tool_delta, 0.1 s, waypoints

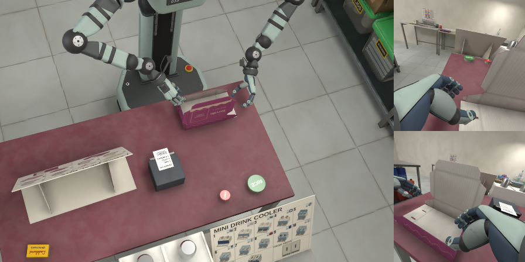R 125 1776 1027, 59 78 20, 37 -4 -93, 30, tips 12 19 105, 17 61 106, 4 61 106, -10 62 103. L 372 1799 1032, -65 56 -51, -69 -15 71, 48, tips 12 -9 105, 18 -70 105, 3 -70 105, -11 -70 102. Base. Camera 1876, 10 90 44, 99 -11 0

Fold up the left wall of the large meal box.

R504498507499498502499t500502500i500498500m500498500r500499500 L498502499500498490501t500500500i500500500m500500500r500500500 B500500500
